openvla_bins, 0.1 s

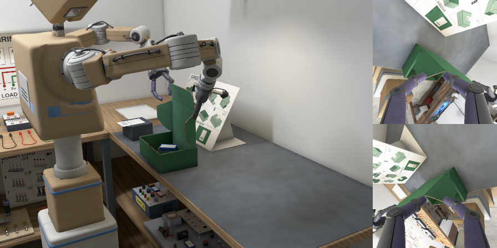R 37 -48 1534, -21 61 76, -22 73 -65, 34, tips 0 -26 146, 0 25 146. L -92 -126 1786, 32 92 -24, 80 -39 -46, 34, tips 0 26 146, 0 -25 147. Base. Camera 659, -2 -95 -30

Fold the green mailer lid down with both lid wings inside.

133 128 128 132 124 149 68 128 128 128 128 128 128 131 128 133 110 122 137 69 128 128 128 128 128 128 128 128 128
